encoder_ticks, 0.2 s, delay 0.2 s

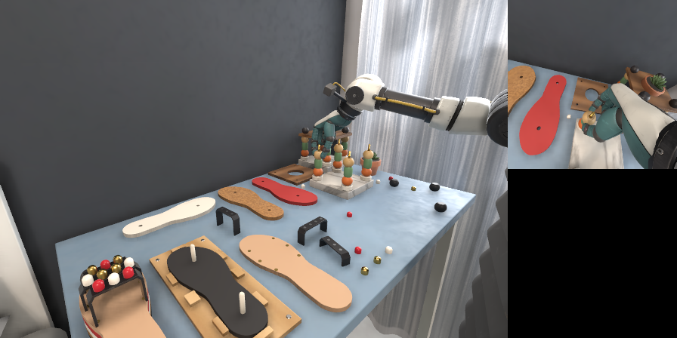R joints 13 20 90 14 -66 38, 529 -354 111, 11 29 -95, 85 -52 -6, 16, tips 15 23 125, 15 63 126, 7 45 62, -10 42 56, -22 41 51. Torso joints 439. Base. Camera 234 409 346, 55 -77 -33, -82 -57 -4
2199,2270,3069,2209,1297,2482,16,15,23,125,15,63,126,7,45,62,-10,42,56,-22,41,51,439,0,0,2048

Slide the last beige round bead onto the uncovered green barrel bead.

2216,2295,3144,2228,1209,2502,28,15,16,125,15,75,126,7,43,68,-10,39,59,-22,40,55,439,0,0,2048
